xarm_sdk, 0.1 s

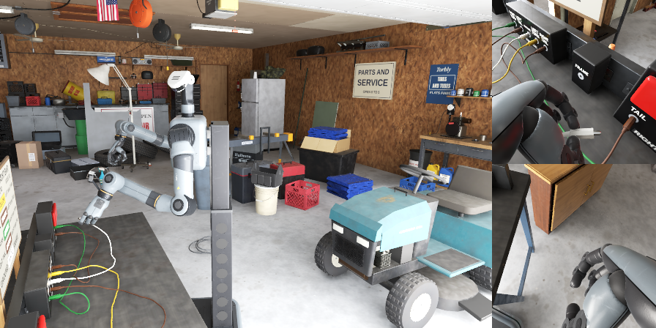R 471 -256 1126, -41 21 -89, 91 -1 -43, 11, tips 17 27 107, 26 65 109, 6 44 75, -13 40 67. L 496 274 986, 53 -27 -80, -7 -96 28, 0, tips 16 -33 108, 25 -55 109, 6 -45 64, -14 -43 56. Base. Camera -84 1728 1597, -9 -97 -24, -100 9 1
right.set_servo_cartesian([470.9, -255.7, 1126.1, -154.3, -10.8, 84.3])
right.set_gripper_position(95)
right.move_thumb(16.9, 27.4, 107.3)
right.move_index(25.6, 65.3, 109.4)
right.move_middle(5.6, 43.9, 74.7)
right.move_ring(-13.1, 40.5, 66.5)
left.set_servo_cartesian([495.7, 274.3, 986.1, 160.5, -31.9, 6.6])
left.set_gripper_position(3)
left.move_thumb(16.4, -33.0, 107.7)
left.move_index(24.6, -55.0, 109.3)
left.move_middle(5.6, -44.7, 63.6)
left.move_ring(-13.5, -42.6, 56.1)
base.move(0.0, 0.0, 0.0)

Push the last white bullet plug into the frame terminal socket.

right.set_servo_cartesian([470.8, -255.6, 1126.0, -154.3, -10.8, 84.4])
right.move_thumb(16.3, 27.4, 107.3)
right.move_middle(5.6, 44.1, 74.6)
right.move_ring(-13.2, 40.5, 66.4)
left.set_servo_cartesian([494.9, 298.1, 983.5, 158.4, -31.8, 17.0])
left.set_gripper_position(4)
left.move_thumb(18.6, -38.4, 105.5)
left.move_index(24.6, -49.8, 106.9)
left.move_middle(5.6, -44.2, 63.6)
left.move_ring(-13.4, -42.4, 56.4)
base.move(0.2, 0.0, 0.0)
